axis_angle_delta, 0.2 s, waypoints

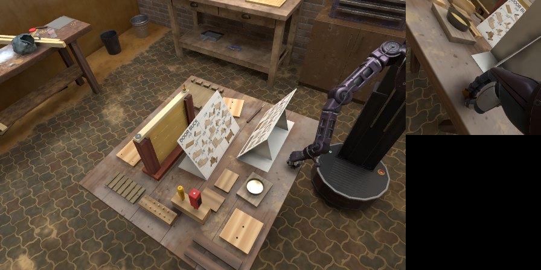R 588 -342 8, 0 0 -100, 37 -93 0, 10, tips 12 25 104, 20 47 105, 6 49 105, -8 33 50, -17 32 46. Base. Camera 1448 -246 1232, -50 -41 -77, -56 83 -8

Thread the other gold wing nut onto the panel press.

position: 0.0 0.0 0.0; gripper: 0.0; thumb: 0.2 1.0 -0.3; index: -0.2 -0.6 -0.2; middle: -0.1 -0.5 -0.3; ring: 0.0 0.0 0.0; little: 0.1 -0.1 0.2
base: 0.0 0.0 0.0
